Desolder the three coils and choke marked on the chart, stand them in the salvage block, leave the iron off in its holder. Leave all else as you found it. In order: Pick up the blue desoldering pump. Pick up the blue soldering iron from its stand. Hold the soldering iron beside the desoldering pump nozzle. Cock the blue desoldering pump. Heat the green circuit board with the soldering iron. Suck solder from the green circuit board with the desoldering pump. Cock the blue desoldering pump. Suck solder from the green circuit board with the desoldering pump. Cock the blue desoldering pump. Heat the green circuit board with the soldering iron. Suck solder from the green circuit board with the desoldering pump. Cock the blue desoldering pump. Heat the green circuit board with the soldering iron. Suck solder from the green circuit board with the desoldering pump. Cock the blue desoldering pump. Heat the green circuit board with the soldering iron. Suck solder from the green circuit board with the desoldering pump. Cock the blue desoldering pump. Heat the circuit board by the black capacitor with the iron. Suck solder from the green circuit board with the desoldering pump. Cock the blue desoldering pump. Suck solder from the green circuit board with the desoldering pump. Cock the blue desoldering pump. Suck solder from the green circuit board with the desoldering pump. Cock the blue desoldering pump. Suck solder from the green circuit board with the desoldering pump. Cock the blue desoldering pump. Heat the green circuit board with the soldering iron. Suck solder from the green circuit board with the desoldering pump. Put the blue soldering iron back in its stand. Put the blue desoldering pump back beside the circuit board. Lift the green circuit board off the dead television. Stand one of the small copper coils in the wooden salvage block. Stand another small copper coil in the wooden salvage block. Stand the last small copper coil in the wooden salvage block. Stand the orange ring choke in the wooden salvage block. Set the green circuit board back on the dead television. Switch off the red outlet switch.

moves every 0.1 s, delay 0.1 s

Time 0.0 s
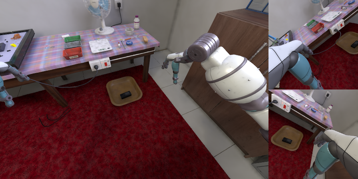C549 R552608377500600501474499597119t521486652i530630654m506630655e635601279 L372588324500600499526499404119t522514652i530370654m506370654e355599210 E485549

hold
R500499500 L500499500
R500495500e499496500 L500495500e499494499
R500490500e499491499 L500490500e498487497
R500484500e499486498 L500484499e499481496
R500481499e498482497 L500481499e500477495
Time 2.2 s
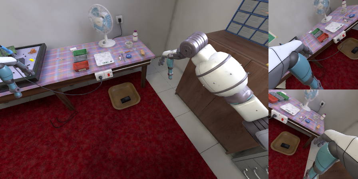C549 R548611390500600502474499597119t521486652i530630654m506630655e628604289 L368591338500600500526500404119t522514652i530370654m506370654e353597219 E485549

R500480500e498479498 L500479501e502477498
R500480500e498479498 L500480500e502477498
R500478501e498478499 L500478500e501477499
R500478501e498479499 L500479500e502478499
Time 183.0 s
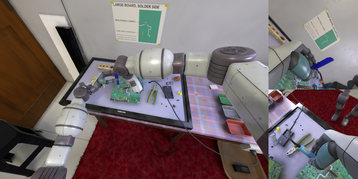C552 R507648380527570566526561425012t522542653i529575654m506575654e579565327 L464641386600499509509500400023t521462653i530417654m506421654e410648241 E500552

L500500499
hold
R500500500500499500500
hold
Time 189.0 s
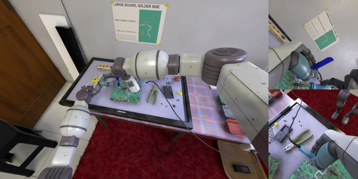C552 R505650382525570567527561426012t520542653i529575654m506575655e577565327 L465644386600497509509503400022t521462653i529417655m506422654e414649242 E500552

hold
R498500500 L500497499
R496499501 L500494499
R494499501
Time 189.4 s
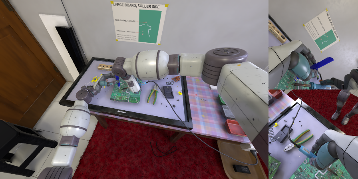C552 R505651382525570567527561426012t520542653i529575654m506575655e577565328 L465643385600497509509503400022t521462653i529417655m506422654e414649241 E500552

R494500501
R496502501
R498503500
hold
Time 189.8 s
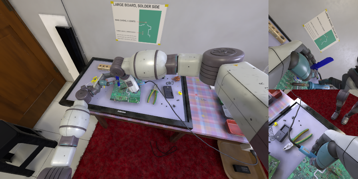C552 R503651382525570567527561426012t520542653i529575654m506575655e575565328 L465643385600497509509503400022t521462653i529417655m506422654e414649241 E500552

R500501498
R500500499
hold
hold
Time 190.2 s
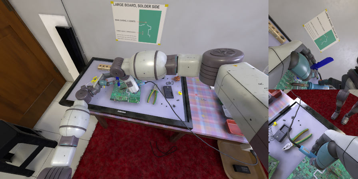C552 R503651382525570567527562426012t520542653i529575654m506575655e575566328 L465643385600497509509503400022t521462653i529417655m506422654e414649241 E500552

hold
hold
hold
hold
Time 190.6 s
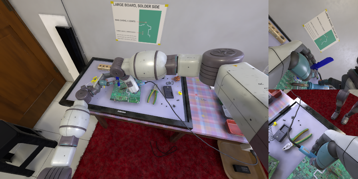C552 R503651382525570567527561426012t520542653i529575654m506575655e575566328 L465643385600497509509503400022t521462653i529417655m506422654e414649241 E500552

hold
hold
hold
hold
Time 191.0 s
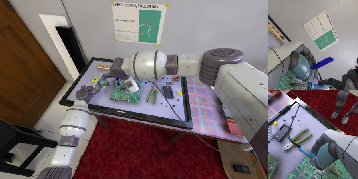C552 R503651382525570567527561426012t520542653i529575654m506575655e575566328 L465643385600497509509503400022t521462653i529417655m506422654e414649241 E500552

hold
hold
hold
hold
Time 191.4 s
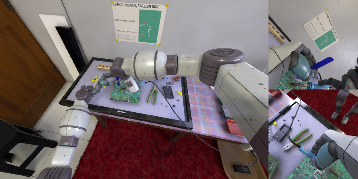C552 R503651382525570567527561426012t520542653i529575654m506575655e575566328 L465643385600497509509503400022t521462653i529417655m506422654e414649241 E500552

hold
hold
hold
hold
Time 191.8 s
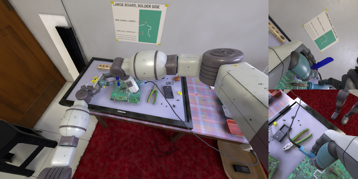C552 R503651382525570567527561426012t520542653i529575654m506575655e575566328 L465643385600497509509503400022t521462653i529417655m506422654e414649241 E500552

hold
hold
hold
hold
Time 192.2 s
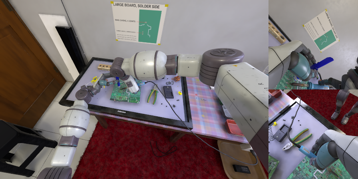C552 R503651382525570567527561426012t520542653i529575654m506575655e575566328 L465643385600497509509503400022t521462653i529417655m506422654e414649241 E500552

hold
hold
hold
R500498499
